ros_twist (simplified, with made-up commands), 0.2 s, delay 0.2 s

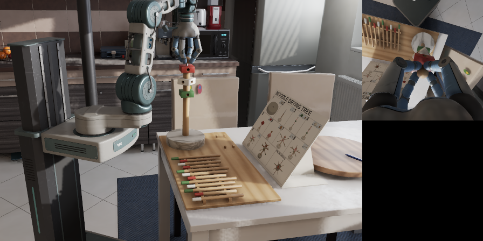R 270 387 1156, 1 0 -100, 0 100 0, 21, tips 0 -16 155, 16 0 155, 0 24 157, -24 0 157. Base. Camera 816 -1087 1439, -34 88 -34, 93 36 1

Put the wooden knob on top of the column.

twist: {linear: {x: 0.001, y: 0.003, z: -0.015}, angular: {x: 0.00, y: -0.01, z: 0.00}}
gripper: {position: 0.007}
thumb: {thumb_x: 0.000, thumb_y: 0.000, thumb_z: 0.000}
index: {index_x: 0.000, index_y: 0.000, index_z: 0.000}
middle: {middle_x: 0.000, middle_y: 0.000, middle_z: 0.000}
ring: {ring_x: 0.000, ring_y: 0.000, ring_z: 0.000}
cmd_vel: {linear: {x: 0.000, y: 0.000}, angular: {z: 0.00}}
